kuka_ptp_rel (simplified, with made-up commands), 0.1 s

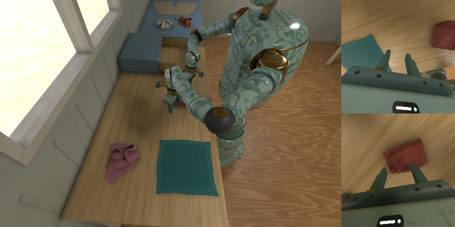R joints 61 27 -83 119 86 -104 -29, 351 -32 82, 9 17 -98, 49 85 19, 62. L joints 84 51 -88 114 113 -105 66, 429 222 158, 0 0 -100, -51 -86 -1, 41. Torso joints 353. Base. Camera 419 797 813, 3 -63 -77, -100 -6 2

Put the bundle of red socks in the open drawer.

R: PTP_REL {A1 -0.47, A2 0.04, A3 -0.04, A4 -0.43, A5 -0.66, A6 0.45, A7 -0.61}
R: GRIP(62.7)
